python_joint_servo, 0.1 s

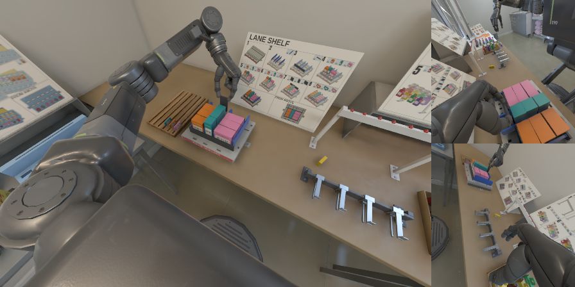R joints 94 107 -69 120 119 -76 -29, 295 -403 209, 0 1 -100, 71 70 1, 79, tips 15 0 124, 24 94 126, 6 94 125, -10 40 66, -21 39 60. L joints 86 40 -66 62 119 -106 -53, 488 236 162, -36 1 -93, 2 100 0, 16, tips 15 -25 124, 15 -68 126, 6 -45 62, -10 -43 56, -22 -42 50. Torso joints 269. Base. Head 29 52. Camera 85 36 498, 49 30 -82, 49 -87 -3
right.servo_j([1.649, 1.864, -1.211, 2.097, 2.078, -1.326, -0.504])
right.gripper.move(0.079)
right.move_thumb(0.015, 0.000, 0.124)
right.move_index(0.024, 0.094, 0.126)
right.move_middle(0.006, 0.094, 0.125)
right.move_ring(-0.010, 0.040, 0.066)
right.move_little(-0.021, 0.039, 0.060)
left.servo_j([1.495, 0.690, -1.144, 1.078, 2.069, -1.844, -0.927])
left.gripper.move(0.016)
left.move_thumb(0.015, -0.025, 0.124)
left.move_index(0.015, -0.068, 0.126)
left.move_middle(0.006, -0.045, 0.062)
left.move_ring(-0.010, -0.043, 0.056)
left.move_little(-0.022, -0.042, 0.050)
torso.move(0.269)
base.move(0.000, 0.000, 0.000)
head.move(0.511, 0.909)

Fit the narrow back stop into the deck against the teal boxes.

right.move_index(0.024, 0.093, 0.125)
right.move_little(-0.021, 0.039, 0.059)
left.servo_j([1.477, 0.676, -1.148, 1.050, 2.071, -1.855, -0.945])
left.gripper.move(0.001)
left.move_thumb(0.016, -0.036, 0.121)
left.move_index(0.017, -0.057, 0.123)
